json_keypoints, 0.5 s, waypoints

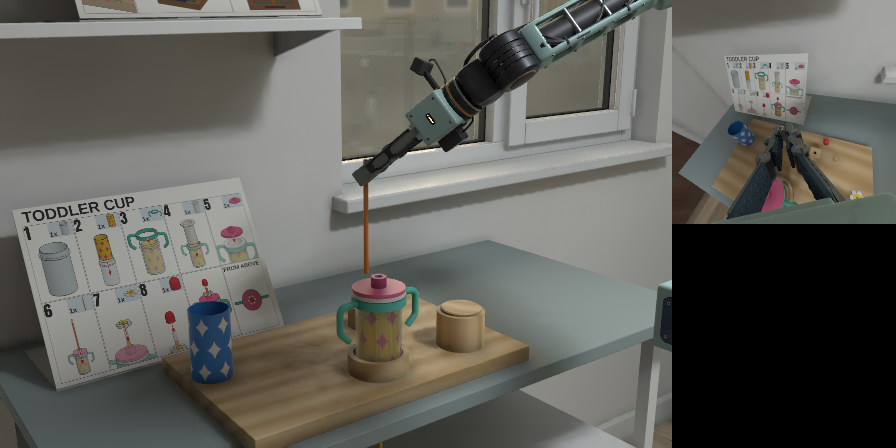R 572 235 1122, 68 39 -63, 50 -87 0, 7. Camera -408 983 1362, 79 -55 -25, -58 -82 -2
{"arm": {"points": [490.9, 188.5, 1196.9, 565.3, 246.8, 1121.7, 578.6, 223.8, 1121.8]}}

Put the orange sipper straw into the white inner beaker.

{"arm": {"points": [428.0, 223.2, 1244.5, 502.2, 281.8, 1169.3, 515.7, 258.4, 1169.3]}}
